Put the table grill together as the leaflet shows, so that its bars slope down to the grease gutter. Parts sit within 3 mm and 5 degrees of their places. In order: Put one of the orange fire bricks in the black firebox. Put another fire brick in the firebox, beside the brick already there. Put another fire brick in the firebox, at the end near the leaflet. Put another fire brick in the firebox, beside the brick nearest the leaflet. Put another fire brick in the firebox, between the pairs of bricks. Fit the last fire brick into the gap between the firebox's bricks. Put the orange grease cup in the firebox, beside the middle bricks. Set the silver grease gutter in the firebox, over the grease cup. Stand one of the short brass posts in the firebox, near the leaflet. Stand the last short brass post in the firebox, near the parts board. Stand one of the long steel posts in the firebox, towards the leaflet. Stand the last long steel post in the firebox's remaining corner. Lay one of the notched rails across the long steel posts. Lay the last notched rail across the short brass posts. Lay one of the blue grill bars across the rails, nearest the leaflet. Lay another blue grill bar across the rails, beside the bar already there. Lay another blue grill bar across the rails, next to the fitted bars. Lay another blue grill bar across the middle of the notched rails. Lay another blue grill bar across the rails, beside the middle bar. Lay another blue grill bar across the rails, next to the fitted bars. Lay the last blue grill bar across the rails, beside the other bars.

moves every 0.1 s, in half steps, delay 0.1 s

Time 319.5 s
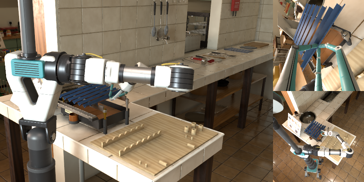C518 R469640656447564555552576462000t500492698i504503699m496503698e541577535

hold
hold
hold
hold
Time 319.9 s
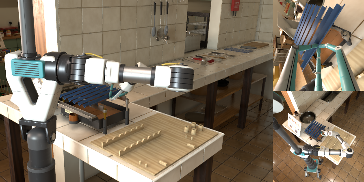C518 R469640656447564555552576462000t500492698i504503699m496503698e541577535

R494496500
hold
hold
hold
hold
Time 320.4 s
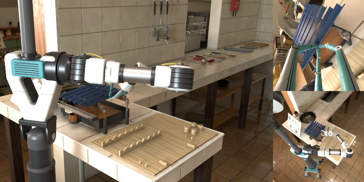C518 R469640656447564555552576462000t500492698i504503699m496503698e542577536

R496504498502502498500
R496514500504502498500
R496522498
R496522500502500498500t500509497i488492494m512493495
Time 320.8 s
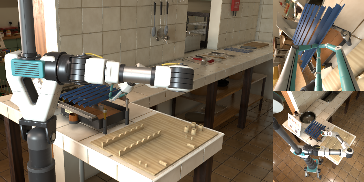C518 R469642656448564556553576462000t500492698i504503699m496503698e542577536

R496514500t500503499i496497498m504498498
R496506500t500499500i501500500m499500500
Rt500499500i501500500m499500500
Rt500498500i502500500m499500500
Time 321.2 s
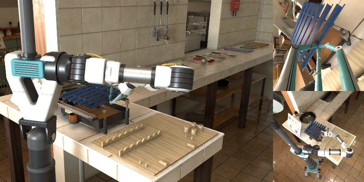C518 R469645656448564557553576463003t500491698i505504699m495504699e542578536

Rt500498500i502500500m498500500
Rt500497500i503501500m497501500
Rt500499500
Rt500501500
hold
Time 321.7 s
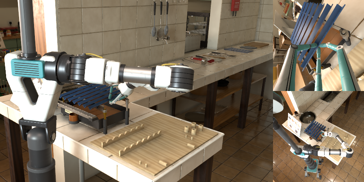C518 R469645656448564557553576463009t500488698i508506699m492506699e542578536

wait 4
R508480484
R522462468
R530444458t500499500i503501500m498501500e485482428
R530434458t500497501i504502500m496502500e483484430
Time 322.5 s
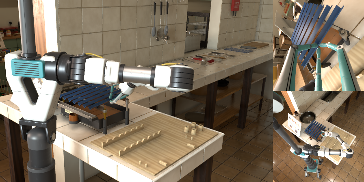C518 R471642654448564557553576462009t500489698i509506699m491506699e541576533

R522416468t500491501i508504500m492504500e485494438
R518402478t500486501i512506500m488506501e484494452
R508400486t500483500i514508500m485508500
R502412492t500485500i514508500m486508500
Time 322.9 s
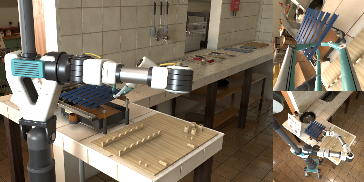C518 R476629649448564557553576463028t500479699i517510699m483510699e538575522

R496442498500500500500
R496470500t500496500
hold
hold
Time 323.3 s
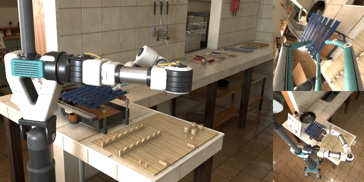C518 R477618648448564557553576462059t500464699i531518699m469518699e538574521

hold
hold
hold
hold
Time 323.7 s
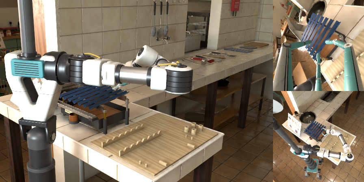C518 R477617648448564557553576462059t500464699i531518699m469518699e538574521

hold
hold
hold
hold
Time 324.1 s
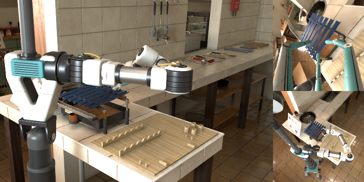C518 R477617648448564557553576463059t500464699i531518699m469518699e538574521

done
